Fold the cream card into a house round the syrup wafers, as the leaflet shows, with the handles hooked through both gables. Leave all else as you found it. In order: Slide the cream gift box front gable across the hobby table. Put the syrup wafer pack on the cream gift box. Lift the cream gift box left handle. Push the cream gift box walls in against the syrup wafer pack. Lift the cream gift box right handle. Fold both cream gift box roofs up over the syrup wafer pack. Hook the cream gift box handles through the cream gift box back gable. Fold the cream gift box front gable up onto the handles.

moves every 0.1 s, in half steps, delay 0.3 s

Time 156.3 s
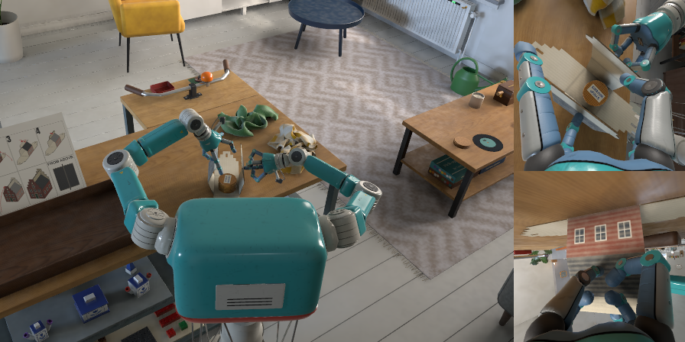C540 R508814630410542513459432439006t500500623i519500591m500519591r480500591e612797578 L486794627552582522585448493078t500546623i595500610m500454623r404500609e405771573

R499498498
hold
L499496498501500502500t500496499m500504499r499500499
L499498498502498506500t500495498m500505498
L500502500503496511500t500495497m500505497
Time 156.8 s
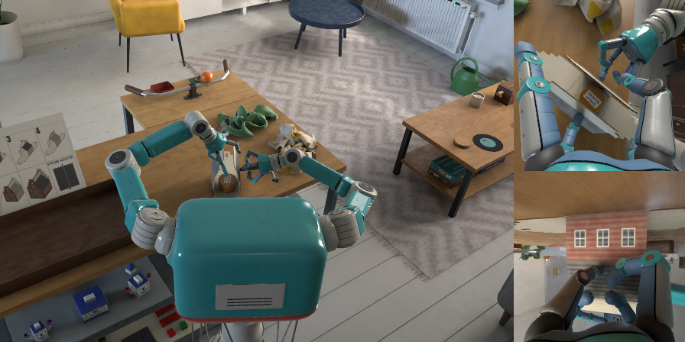C540 R505816630410542512461436434006t500500623i519500591m500519591r480500591e609798578 L490794627552582524585448491078t500546623i595500610m500455623r405500610e406771573

L502508499506494519500t500494495m500506495
L503512497508492527500t500495495m500505495
L503512497509490531500t500495495m500505495
L504512499510488533500t500496496m500505495
L504514499510488533500m500505495
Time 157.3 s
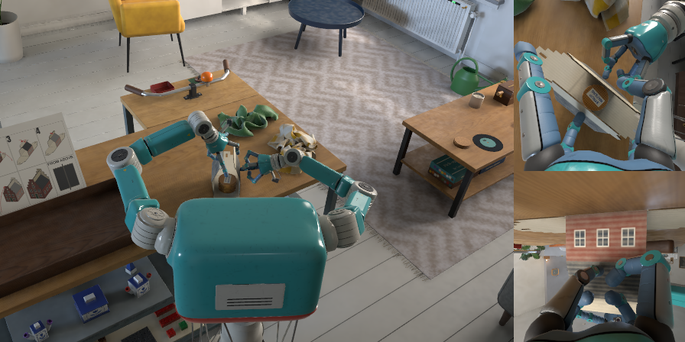C540 R505816630410542512461436434006t500500623i519500591m500519591r480500591e609798578 L489795627544585528590456492065t500539620i595500610m500460620r405500610e408768574

L504514499510488533500m500505496
R504498499500502500500 L502512499509488529500t500499498m500505497
R510498499498502499500t500501500 L502510499507490525500t500498498m500505499
R523498499493504498500 L500506500505494517500t500497498m500504500
R533498498491508497500 L499502498503498510500t500496499m500505500
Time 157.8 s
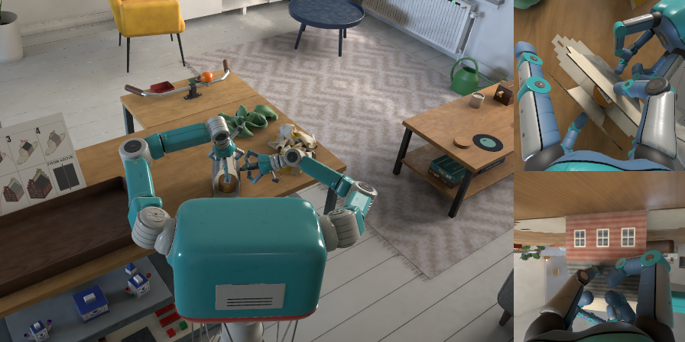C540 R505816630410542512461436434007t500500623i519500591m500519591r480500591e610798578 L490800627510591539599488501051t500533614i595500610m500469612r405500610e420760578

R541500498490508495500 L499500498t500496499m500505500
R546500499489508493500 L501498498501500502500m500505500
R546500501489510493500 Lt500498500m500505500
R544500501488512493500e532478488 Lt500497500m500505500
R544500499488512493500e532474488 Lt500494500m500505500
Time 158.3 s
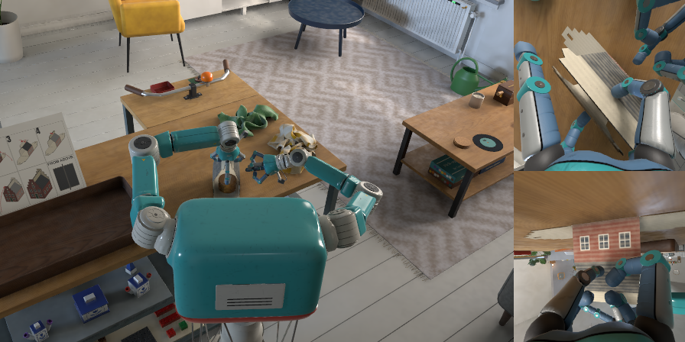C540 R514816630412546514455433441006t500500623i519500591m500519591r480500591e616795576 L489802628498591542600500505040t500529611i595500610m500476611r405500610e424759579

R544500499489514493500 Lm500506500
R544502499489516491500 Lt500495500m500506500
R542504500488516489500 Lt500496500m500506499
R542504500488516489500 Lt500498499i501500499m500505497
R541502498489518491500 Lt500493494i499500501m500513490r501500500
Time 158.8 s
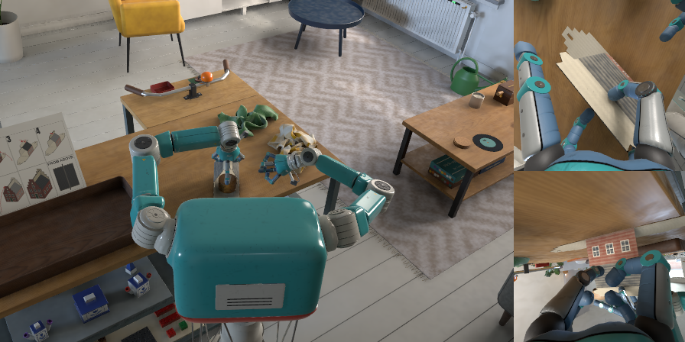C540 R525817631417553518445430453006t500501623i519500591m500519591r480500591e623790573 L489802628498591542600500505029t500523611i595500610m500481612r405500610e424759579

R541502498489518491500 Lt500488491i496500503m500519484r503500503
R542504500488516489500 Lt500488491i494500505m500517486r505500504
R542504500488516489500 Lt500488494i494500504m500513493r505500504
R541502498489516491500 Lt500492497i495500504m500507500r505500504
R539502499489516491500 Lt500496500i494500504m500500505r506500504
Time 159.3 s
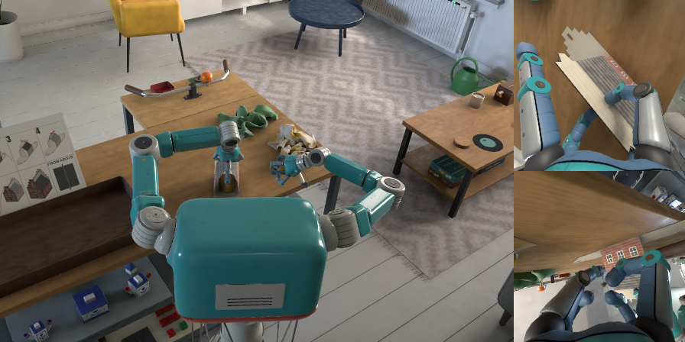C540 R537819631426563525433432471006t500501623i519500591m500519591r480500591e630784570 L489802628498591542600500505011t500517608i593500611m500492606r408500612e424759579

R535502500489516491500 Lt500497499i494500504m500498505r504500503
R527502500492512494500 Lt500494497i496500503m500501502
R518500499494506495500 Li497500502m500504499r502500501
R510498497 Lt500494497m500507497r501500500
R502496499500502500500 Lt500493495i501500499m500509494
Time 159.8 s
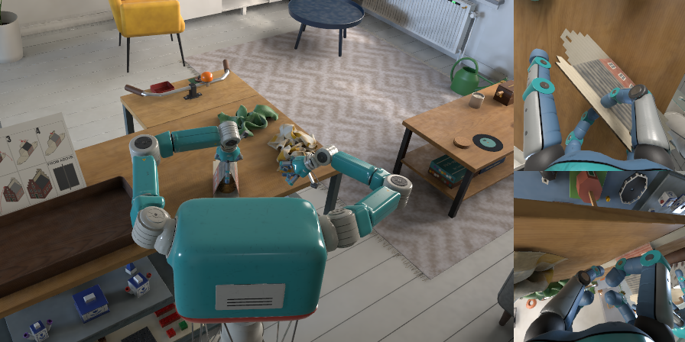C540 R548821631436572528423436490006t500501623i519500591m500519591r480500591e634779567 L489802628498591542600500505002t500512608i585500618m500497607r415500617e424759579

Lt500495497i501500500m500505497r503500501
Lt500494496i499500500m500506497r505500503
Li498500501r506500503
hold
Lt500493496i497500501m500507496
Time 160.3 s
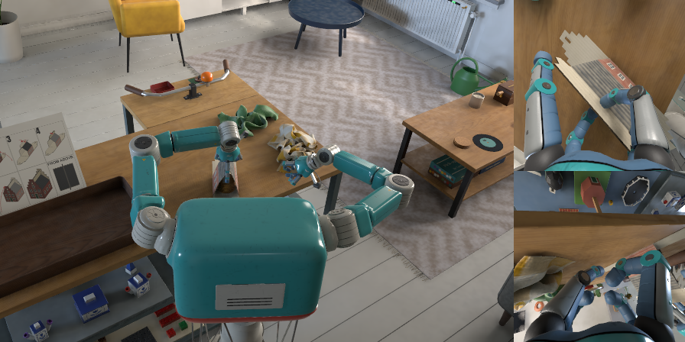C540 R550821632439574529422438494006t500501623i519500591m500519591r480500591e635778566 L489802628498591542600500505000t500510609i583500619m500497609r418500619e424759579

Lr502500501
hold
Lt500493494i496500502m500509494
Lt500491493m500511492
Lt500489491m500513490
Lt500488490m500515488
Lt500487488m500517485
Lt500486487m500519482
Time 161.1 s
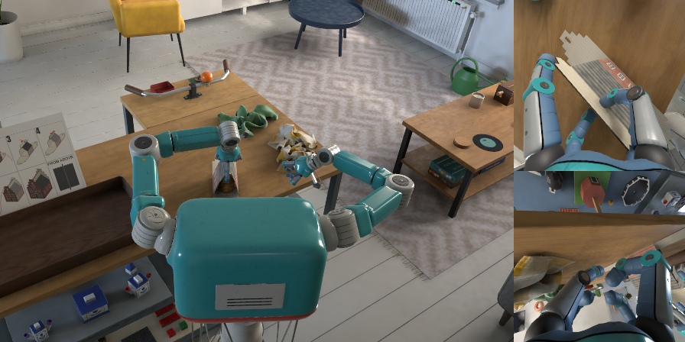C540 R550821632439574529422438494006t500501623i519500591m500519591r480500591e635778566 L489802627498591542600500505000t500510610i579500620m500497610r424500622e424759579

hold
Lt500485487m500520482
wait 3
Lt500485486i501500499r498500499
Li513500492r487500492
Li515500490r485500491
Li514500490r486500490
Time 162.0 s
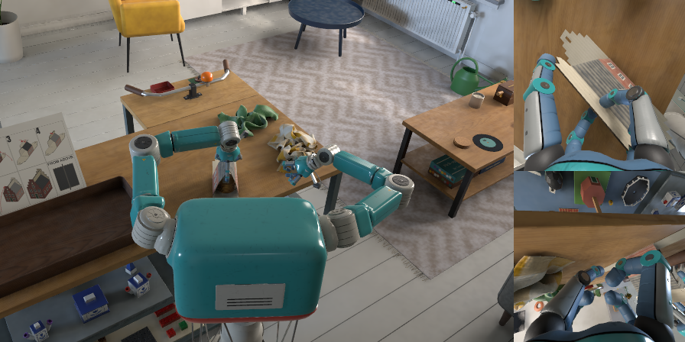C540 R550821632439574529422438494006t500501623i519500591m500519591r480500591e635778566 L489802627498591542600500505000t500509610i579500620m500497610r424500622e424759579

Li511500491r488500490
Li506500494r491500492
Li503500497
hold
hold
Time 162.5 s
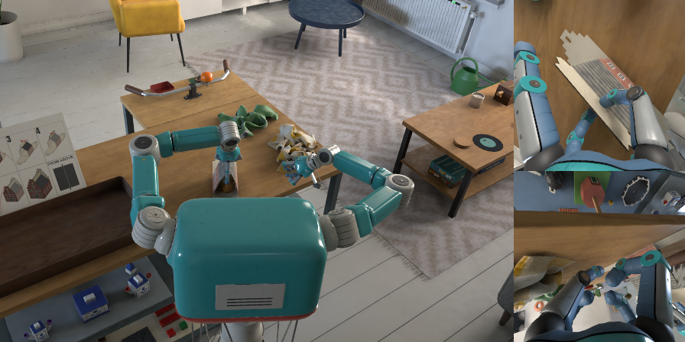C540 R550821632439574529422438494006t500501623i519500591m500519591r480500591e635778566 L489802627498591542600500505000t500509610i597500608m500497610r406500610e424759579

hold
L500494500
R499498498 L500490500
R493498498 L498480499500504500500
R487498498499500498500 L495472497500506500500
R477500499e488492514 L489470497500512500500
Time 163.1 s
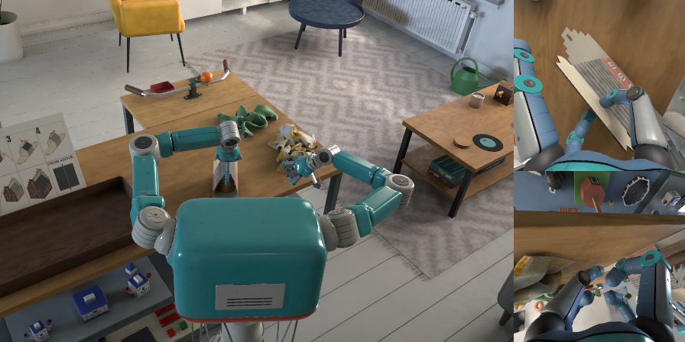C540 R550822632439574529422438494006t500501623i519500591m500519591r480500591e635778566 L489801628498591542600500505000t500509610i598500606m500497611r404500608e424759579

R470502498501500496500e482496518 L481472499500520500500
R468504497e479504519 L475478499500530500500
R470506497499502496500 L470484498500538500500
R480510498 L470490498499544498500
R489510499 L473492500499546498500
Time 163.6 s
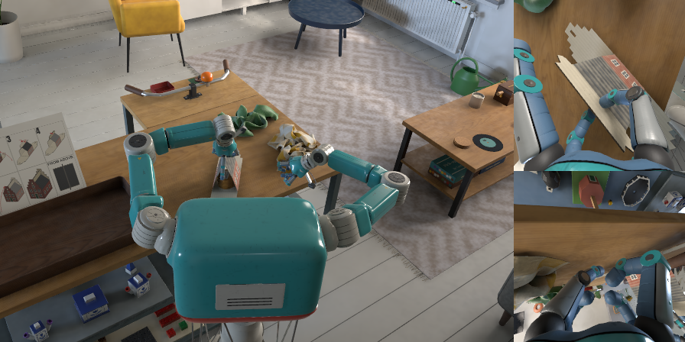C540 R545822632440575529421439494006t500501623i519500591m500519591r480500591e632777569 L486796628503591542600500492000t500509610i598500606m500497611r404500608e420756578

R496512499 L475494499500548500500
R498512499 L479496500500548500500
R499512498 L482498501500550500500
R499510498 L486496502500550500500
R499510498 L490496501500550500500
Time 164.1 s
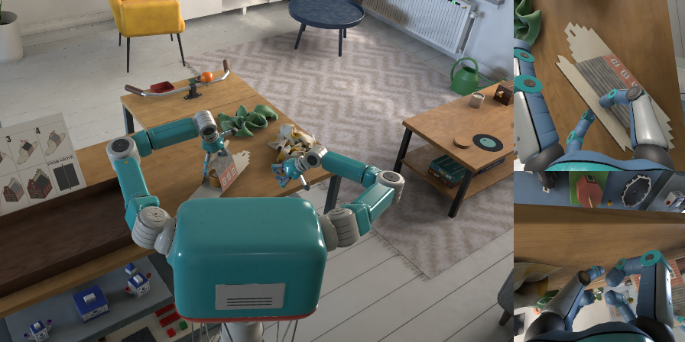C540 R541826632442576529420440495006t500501623i519500591m500519591r480500591e629780572 L479794628523591536585499448000t500509610i598500606m500497611r404500608e406759573

R499510498 L492496502501550502500
R499510498 L494496502501550502500
R499510498 L497496503500548500500
R499510498 L497498503498548501500
R498508499 L497496503500548500500
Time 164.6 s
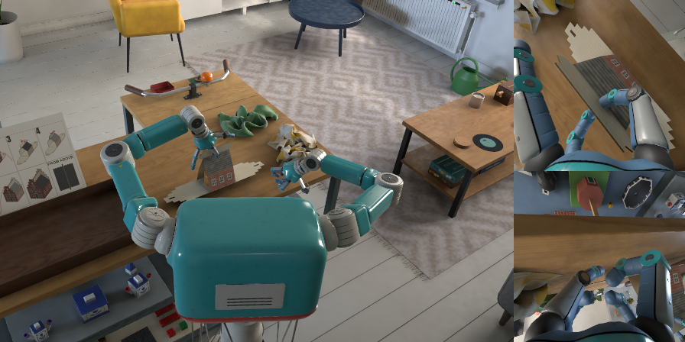C540 R540830632442576528420440495006t500501623i519500591m500519591r480500591e628781572 L476794629535591523556500417000t500509610i598500606m500497611r404500608e403762572

R499506498 L499496502500544500500
R499506498 L498498501501536502500
R499504498 L498496501501526502500
L500494500500516500500
L499494498500508500500
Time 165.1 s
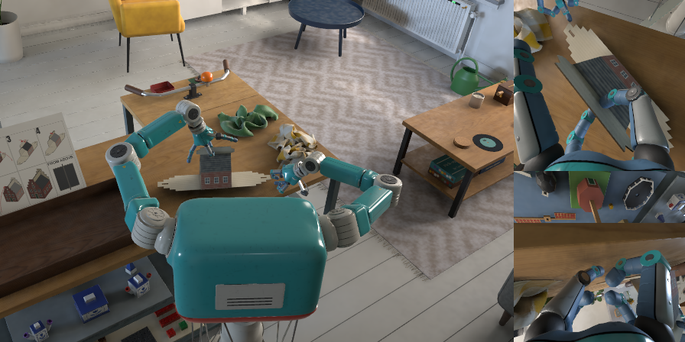C540 R540833632442576529420440495006t500501623i519500591m500519591r480500591e628783572 L476794629542590506516499401000t500509610i598500606m500497611r404500608e407764574

hold
hold
R493498496
R484498494
R470496492 L499498498
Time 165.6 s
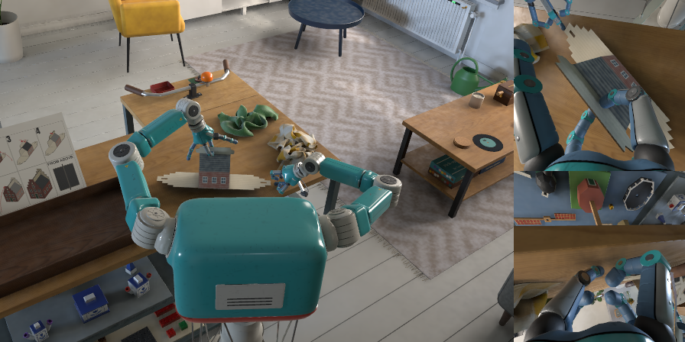C540 R540833632442576529420440495006t500501623i519500591m500519591r480500591e628784572 L476794629543590502505499400000t500509610i598500606m500497611r404500608e409764575

R464492492501500502500 L499502498
R464480492502498508500 L499510498
R469466493503496511500 L499518498
R475452495503494518500 L501524498
R480442498503494524500 L501524498
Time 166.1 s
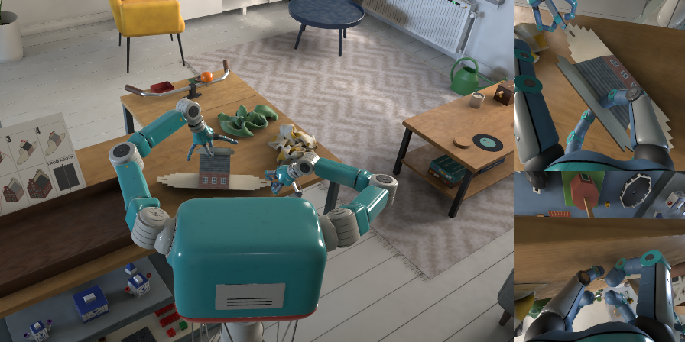C540 R533833630440575529421439494006t500500623i519500591m500519591r480500591e625784574 L476795630542591502505500400000t500509610i598500606m500497611r404500608e409764575

R479440498504494526500 L501520498
R474442497504492526500e500502500 L499518498
R468448497507488525500 L498518499
R466456500511484522500t500500499 L498516499
R466470498515476516500 L498516499
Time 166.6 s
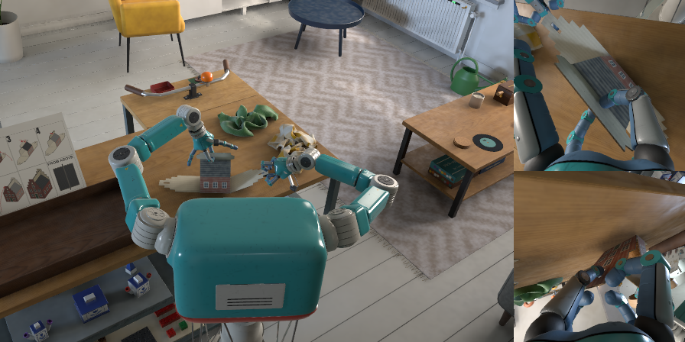C540 R525818629424559526437424488006t500500624i519500591m500519591r480500591e625785574 L476802629543590502505500400000t500509610i598500606m500497611r404500608e408768574

R464478498522470512500 L498514499
R464486498526466509500t500501500
R462492499527464507500t500501500 L497508497
R462500499530466502500
R460508498531466499500
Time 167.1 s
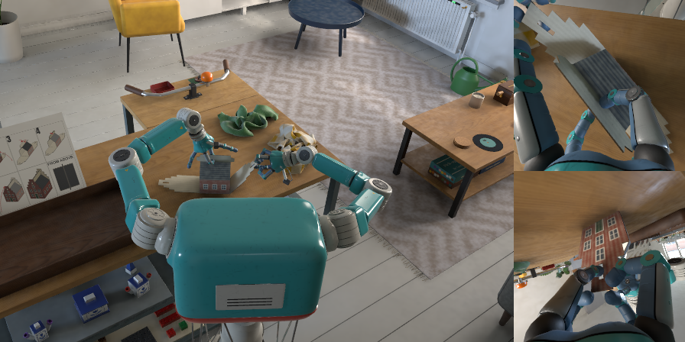C540 R516810629412544517453419465006t500500623i519500591m500519591r480500591e620791575 L476804630543590502505500400000t500509610i598500606m500496611r404500608e408770574

R460510499527470498500
R464502498523476499500
R470498498516484499500
R475494499510492497500
R483494499
